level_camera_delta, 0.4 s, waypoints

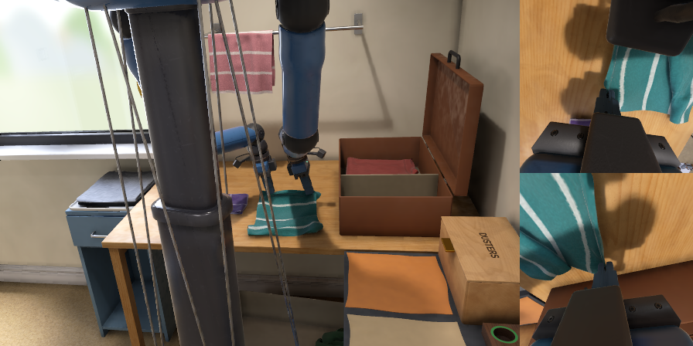R 125 684 1461, 26 96 1, 16 -5 99, 3. L -15 684 1485, 19 98 2, -16 5 -99, 2. Base. Camera 1516, -3 38 92, 100 8 0

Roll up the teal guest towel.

R500491500503500500502 L499491499503500500502 B500500500
